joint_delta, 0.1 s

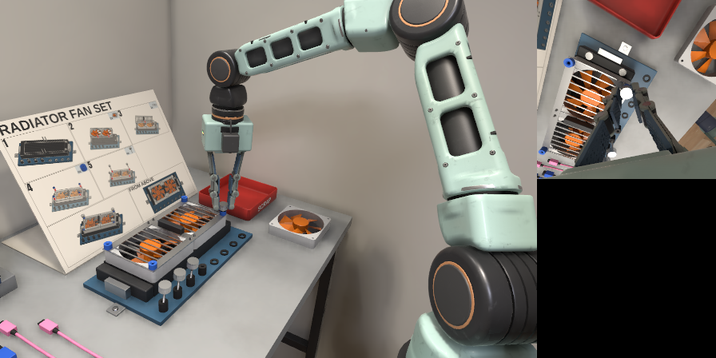R joints 46 38 48 89 -30 66 -133, 547 -124 105, 0 0 -100, -62 -78 0, 19. Torso joints 235. Base. Camera 54 441 505, 51 -75 -42, -80 -59 9

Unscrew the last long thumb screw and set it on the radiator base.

R537531569498446524254492
